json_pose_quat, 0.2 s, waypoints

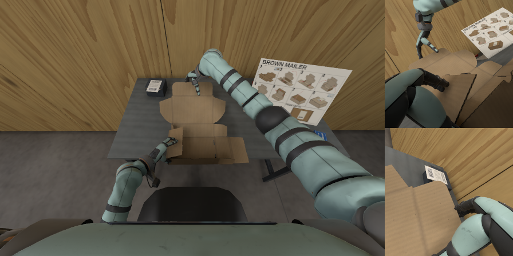R 627 -1 995, 1 1 -100, 81 59 1, 81, tips 13 -10 103, 15 96 101, 3 90 106. L 331 90 885, 32 -47 -82, -83 28 -48, 81, tips 14 8 103, 18 -88 105, 3 -89 106. Base. Head 0 53. Camera 99 0 1425, 55 0 -83, 0 -100 0
{"right": {"position": [0.627, -0.001, 0.995], "rotation": [0.005, 0.452, 0.892, 0.005], "gripper": 0.081, "thumb": [0.013, -0.010, 0.103], "index": [0.015, 0.096, 0.101], "middle": [0.003, 0.090, 0.106]}, "left": {"position": [0.331, 0.090, 0.885], "rotation": [0.006, -0.521, 0.799, -0.299], "gripper": 0.081, "thumb": [0.014, 0.008, 0.103], "index": [0.018, -0.088, 0.105], "middle": [0.003, -0.089, 0.106]}, "base": [0.000, 0.000, 0.000], "head": [0.001, 0.920]}

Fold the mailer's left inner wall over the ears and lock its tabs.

{"right": {"position": [0.590, -0.002, 1.019], "rotation": [0.000, 0.449, 0.894, 0.001], "gripper": 0.076, "index": [0.018, 0.087, 0.105]}, "left": {"position": [0.332, 0.090, 0.884], "rotation": [0.005, -0.521, 0.799, -0.299], "gripper": 0.080, "thumb": [0.012, 0.005, 0.104], "index": [0.018, -0.090, 0.105], "middle": [0.004, -0.088, 0.105]}}
